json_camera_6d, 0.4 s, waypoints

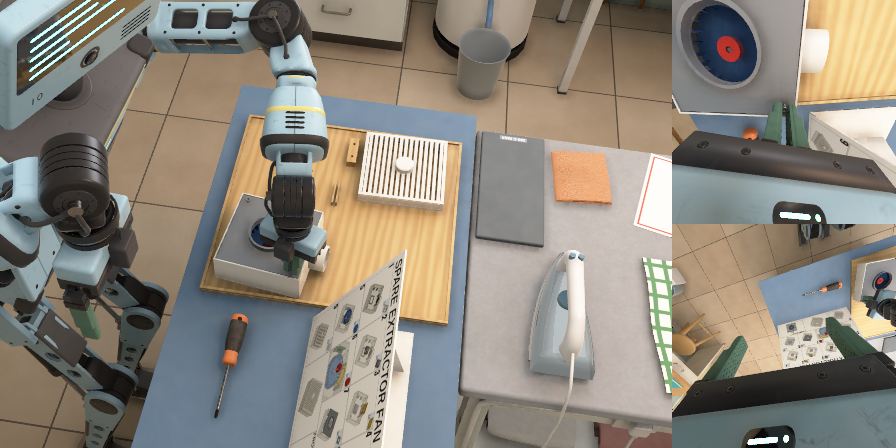R -277 78 1064, -4 61 80, 21 -77 60, 110. L -81 78 1625, -5 60 80, 90 38 -23, 8. Base. Camera 1434, 4 -60 -80
{"right": {"position": [-0.277, 0.078, 1.064], "rotation": [-0.978, -0.186, 0.097, 0.206, -0.774, 0.599], "gripper": 0.110}, "left": {"position": [-0.081, 0.078, 1.625], "rotation": [0.441, -0.707, 0.553, 0.896, 0.378, -0.231], "gripper": 0.008}, "base": [0.000, 0.000, 0.000]}

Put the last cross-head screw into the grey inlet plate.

{"right": {"position": [-0.277, 0.078, 1.064], "rotation": [-0.978, -0.186, 0.097, 0.206, -0.774, 0.599], "gripper": 0.110}, "left": {"position": [-0.081, 0.080, 1.629], "rotation": [0.986, -0.105, 0.128, 0.161, 0.794, -0.586], "gripper": 0.000}, "base": [0.000, 0.000, 0.000]}
